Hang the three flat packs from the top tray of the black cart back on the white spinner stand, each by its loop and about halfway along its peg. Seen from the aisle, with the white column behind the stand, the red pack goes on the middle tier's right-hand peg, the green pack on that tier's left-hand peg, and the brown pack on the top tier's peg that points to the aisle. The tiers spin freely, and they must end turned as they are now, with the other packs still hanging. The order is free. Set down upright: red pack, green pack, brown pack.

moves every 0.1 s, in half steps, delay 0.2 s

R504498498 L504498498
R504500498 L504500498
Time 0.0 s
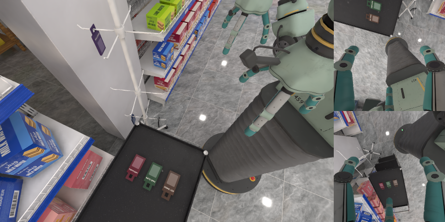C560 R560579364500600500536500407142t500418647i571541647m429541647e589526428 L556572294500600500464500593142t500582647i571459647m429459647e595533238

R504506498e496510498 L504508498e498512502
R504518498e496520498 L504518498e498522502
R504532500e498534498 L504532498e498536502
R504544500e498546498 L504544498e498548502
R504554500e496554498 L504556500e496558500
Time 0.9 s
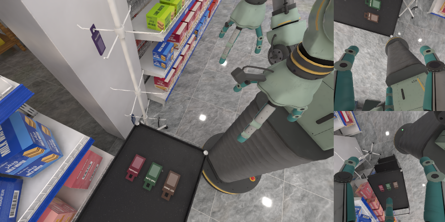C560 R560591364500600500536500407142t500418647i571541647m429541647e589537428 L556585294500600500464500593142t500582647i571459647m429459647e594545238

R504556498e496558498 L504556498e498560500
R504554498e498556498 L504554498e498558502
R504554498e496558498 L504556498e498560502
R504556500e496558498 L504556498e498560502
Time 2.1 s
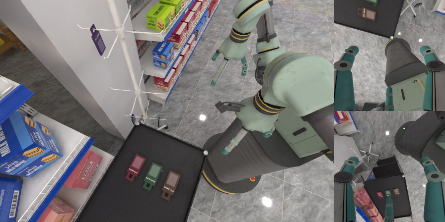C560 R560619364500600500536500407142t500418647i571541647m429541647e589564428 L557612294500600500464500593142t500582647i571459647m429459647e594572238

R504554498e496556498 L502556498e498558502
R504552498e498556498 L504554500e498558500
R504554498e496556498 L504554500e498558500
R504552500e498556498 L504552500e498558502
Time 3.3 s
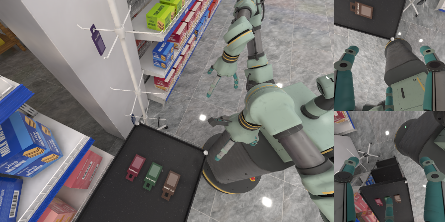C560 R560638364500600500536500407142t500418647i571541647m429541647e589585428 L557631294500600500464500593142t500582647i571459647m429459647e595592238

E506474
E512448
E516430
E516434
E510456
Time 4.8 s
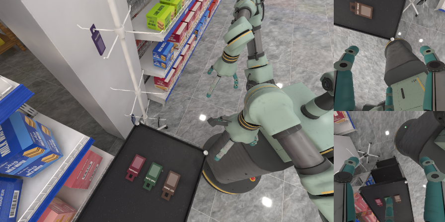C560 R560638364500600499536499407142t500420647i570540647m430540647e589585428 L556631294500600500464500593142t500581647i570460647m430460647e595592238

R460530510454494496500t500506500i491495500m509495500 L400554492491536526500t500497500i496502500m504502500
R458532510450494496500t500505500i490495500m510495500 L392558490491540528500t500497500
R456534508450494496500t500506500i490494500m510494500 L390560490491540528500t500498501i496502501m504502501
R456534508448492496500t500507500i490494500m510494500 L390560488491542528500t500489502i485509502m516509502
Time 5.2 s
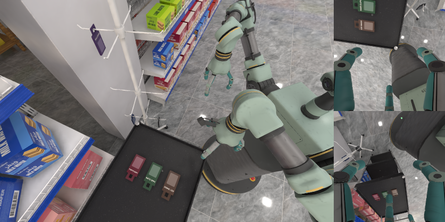C560 R554642365502597478539479410113t500434647i555532647m445532647e584601440 L542639293488599497481501598131t500574647i563464647m437464647e590597240

R456536506448492496500t500508500i490494500m510494500 L388560488491542530500t500499501i497502501m504502501
R456536508448492496500t500508500i490494500m510494500 L388560488491542530500t500492501i489506501m510506501
R456538508448494496500t500508500i490494500m510494500 L388562488489542530500t500505498i509495498m491495498
R456536508448494496500t500508500i490494500m510494500 L388562488489542530500i508495498
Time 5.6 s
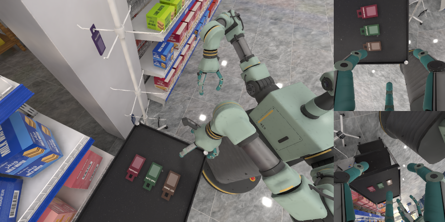C560 R548647366506589455541457420092t500441647i545526647m455526647e582616448 L526648291475597496500504600112t500567648i554469649m446469649e585602240

R456538508450494496500t500509500i496497500m504497500 L388562488491542530500
R456536506450494498500t500511500i495497500m505497500 L388562488491542530500e462580501
R454534500450494498500t500512500 L388562488491542530500
R454530490448492498500t500503500i494497499m506497499 L388562488491542530500
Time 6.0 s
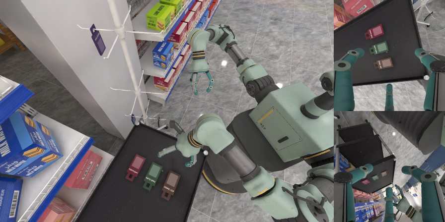C560 R539653366511570430542433439068t500453647i534519647m466519647e579640454 L505659289459591499525512596128t500572647i562464647m438464647e579615240

R451518470448492500500t500513496i480489493m520489493 L388562488491542530500
R448506448450494502500t500504499i496498499m504498499 L388562488491542530500
R449488420458496506500t500502500i505503501m495503501e461416470 L388560486491542530500
R456480400468500509500t500497502 L389562484491542530500
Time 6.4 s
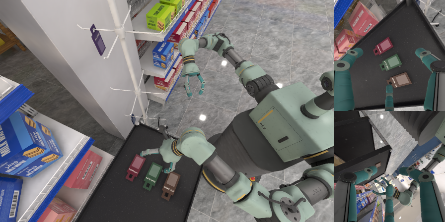C560 R533657365515551415543420459050t500462646i526515645m474515645e579647454 L489667288447585505541521589129t500572646i563464647m438464647e575624241

R472484401480500507500 L396568486491540530500
R487496415 L408574488491534526500
R500500446 L438572492493524520500
R505500472 L466564495
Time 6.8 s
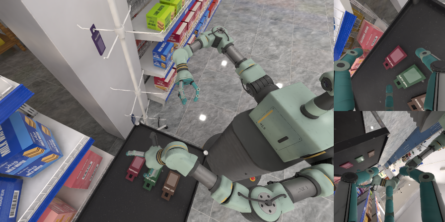C560 R525655351516534407547415477055t500464646i530518646m470518646e572634449 L471677286437577514556532576129t500572646i563464647m438464647e570638245

L490542498
hold
hold
hold
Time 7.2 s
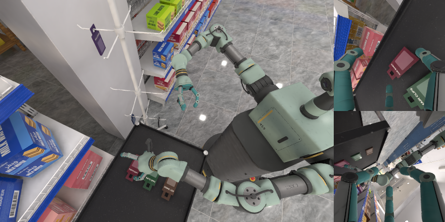C560 R525656345516532407547415479056t500464647i531518646m469518646e569630446 L462688285433572518561539569129t500572646i563464647m438464647e568647250

hold
hold
hold
hold
R506496498
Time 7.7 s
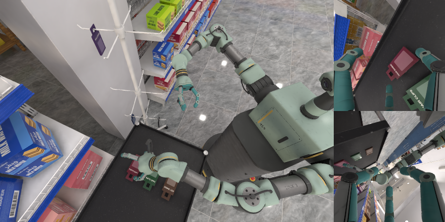C560 R525655345516532407547414478056t500464647i531518646m469518646e569630446 L462689285433572518561539569129t500572646i563464647m438464647e568648249

R508494498 L508494498
hold
R506494498 L508494498
hold
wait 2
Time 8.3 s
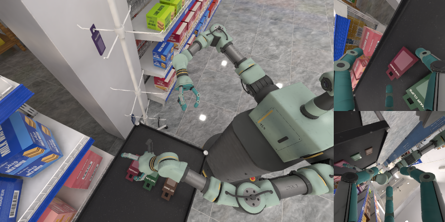C560 R525655344516532407547414478056t500464647i531518646m469518646e569630446 L462689285433572518561539569129t500572646i563464647m438464647e568648249

L498510502
L492526504
L490540506
L492544506
L498538502
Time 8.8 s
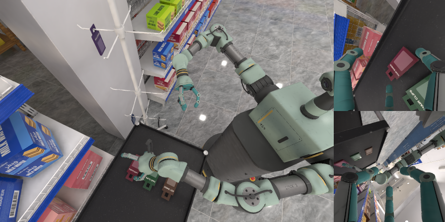C560 R525655344516532407547415478056t500464647i531518646m469518646e569630446 L461691286433572518561539569129t500572646i563464647m438464647e568650251

L502528502
L504516500
hold
hold
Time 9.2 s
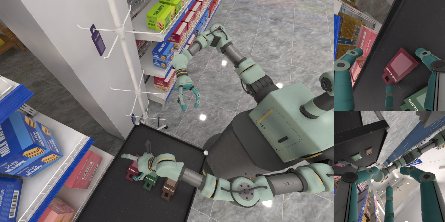C560 R525655344516532407547414478056t500464647i531518646m469518646e569630446 L460697286433572519561539569129t500572646i563464647m438464647e567653253

hold
Lt500493500i496502500m504502500
L504502498t500486500i490506500m510506500
L504502498500500500500i490506500m510506500
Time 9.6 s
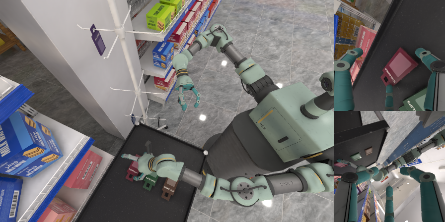C560 R525655344516532407547415478056t500464647i531518646m469518646e569630446 L460698286433572519561539569129t500572646i563464647m438464647e567654254

Li490506500m510506500
L506500498t500508500i490506500m510507500
Li490506500m500501500
L506500498i490506500
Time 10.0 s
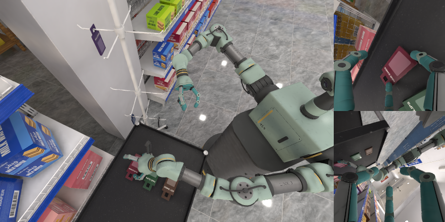C560 R525655344516532407547414478056t500464647i531518646m469518646e569630446 L460699286433572519561539569106t500560646i553470647m447468646e567654254

L506502500t500498500i499501500m503503500
Lt500490500i495503500m511507500
Lt500486500i491505499m517510499
Lt500487500i490506498m515510499
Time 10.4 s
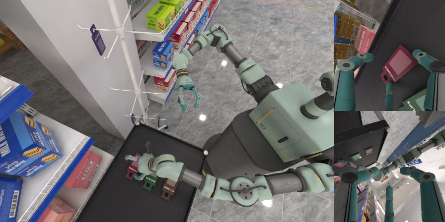C560 R525655344516532407547415478056t500464647i531518646m469518646e569630446 L460698286433572519561539569100t500566647i542476647m449470646e567654254

Li493504499m514513499
Lm511515499
Lm511516499
hold
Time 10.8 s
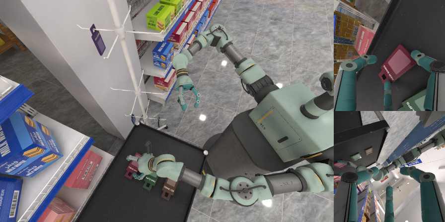C560 R525655344516532407547414478056t500464647i531518646m469518646e569630446 L460699286433572519561538569089t500562646i533481645m453467646e567654254

hold
L504478498
L506458498
L512430498500504502500
L522416501500506504500m511517499
L544412502500514510500
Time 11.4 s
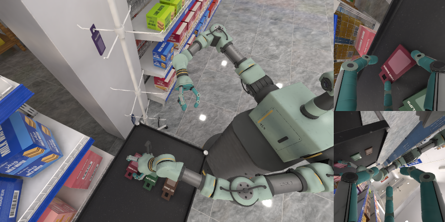C560 R525655344516532407547414478056t500464647i531518646m469518646e569630446 L460697286433572519561539569089t500562646i533481645m453468647e567653254

L568414505499520514500
L590416504499526518500e539476381
L606418506501532520500e547480380
L616418509501536522500
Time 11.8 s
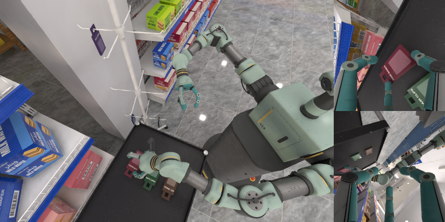C560 R525655344516532407547414479056t500464647i531518646m469518646e569630446 L466683287431569523564542564089t500562646i533481645m452469647e571645239

L622418515501538522500
L623424523501540524500
L623428535499542524500
L620438547499542526500
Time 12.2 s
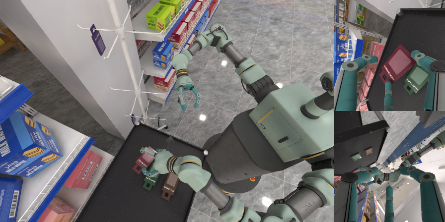C560 R525655344516532407547414479056t500464647i531518646m469518646e569630446 L481672288429562534569549554089t500562646i533481645m452469647e578642225

L618448559499544526500
L613458570499544526500m511517499
L609468582499544524500
L605476590499544524500
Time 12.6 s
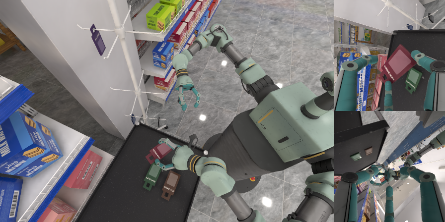C560 R525655344516532407547414479056t500464647i531518646m469518646e569630446 L499662295431552549571559538089t500562646i533481645m452469647e586641214

L602480596499544524500
L598484596499542524500
L594486594499540524500
L581488581499534520500
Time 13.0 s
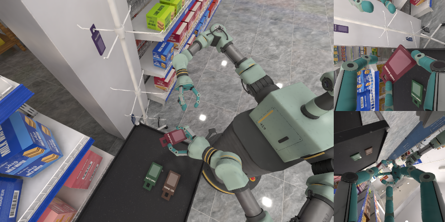C560 R525655344516532407547414479056t500464647i531518646m469518646e569630446 L516657309438544564570569520090t500562646i533481645m451470647e588642212

L564490565499528516500
L542492542500520510500
hold
hold
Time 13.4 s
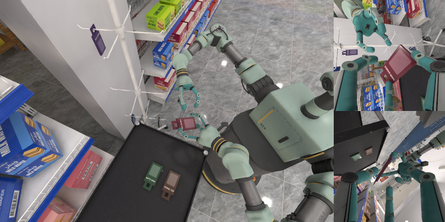C560 R525655344516532407547414479056t500464647i531518646m469518646e569630446 L529656324447538576563577506090t500562646i533481645m451470647e585644215

hold
hold
L504498500502500500500
hold
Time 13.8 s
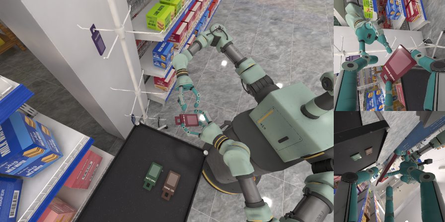C560 R525655344516532407547414478056t500464647i531518646m469518646e569630446 L531655326449537578563578503090t500562646i533481645m451470647e585644215

R502498498498500500500t500505500i496498500m504498500
R500504492494498498500 L504496498
R497510482490494496500t500505500i496498500m504498500
R497516470486492493500t500505500i496498500m504498500
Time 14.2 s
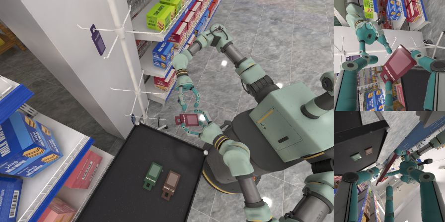C560 R525655344516532406547414479052t500466647i530517646m470517646e569630446 L531655326450537578563578504090t500562646i533481645m451470647e585645215

R498520458484492493500t500505500i496498500m504498500
R504518450488494496500t500505500i496498500m504498500
R508516448t500505500i496498500m504498500
R512512450t500505500i496498500m504498500
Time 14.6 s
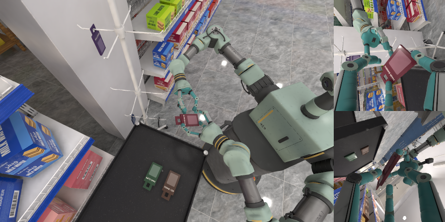C560 R525658340521525405545412487041t500473647i525515646m475515646e565630443 L531655326449537578563578504090t500562646i533481645m451470647e585644215

R512508458t500505500i496497500m504497500
R509504472t500505500i496497500m504497500
Rt500505500i496497500m504497500
Rt500505500i496498500m504498500
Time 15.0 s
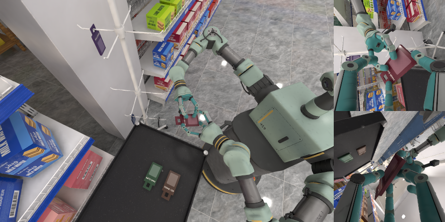C560 R526660332522523405544411489030t500479647i520512646m480512646e560629439 L531655326449536578563578504090t500562646i533481645m451470647e585644215

Rt500505500i496498500m504498500
Rt500505500i496498500m504498500
Rt500505500i496497500m504497500
Rt500500499i496497500m500499500
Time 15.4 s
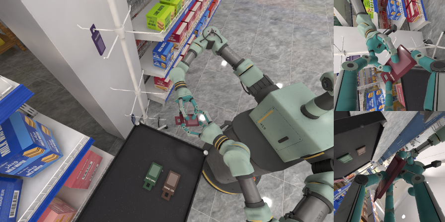C560 R526660331522523405544411489019t500485647i516510647m484510647e559629438 L531655326449537578563578504090t500562646i533481645m450470647e585644215

Ri495496500m499500500
Rt500500499i495496499
Ri494496499 Lt500488501m513515498
Rt500501500i494496499
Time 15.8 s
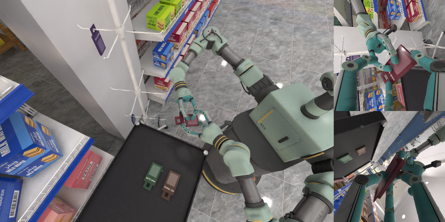C560 R526660331522523405544411489017t500484647i513508648m485509647e559629438 L531655326449537578563578504090t500562646i533481645m450470647e585644215

Rt500501500i494496499
Ri494495499
Rt500503499i497496498m502498499
Rt500507497i493494495m508495497
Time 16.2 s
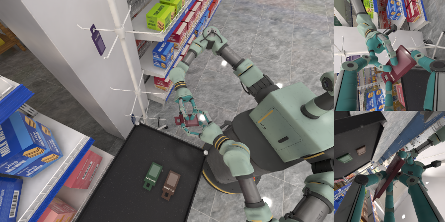C560 R526660331522523405544411489014t500484647i508507648m484509647e559629438 L531655326449536578563578504090t500562646i533481645m450470647e585644215

Rt500511495i488491491m512493494
Rt500512494i487490490m513493493
Rt500513494i489490492m509494495
Ri491490493m506494496
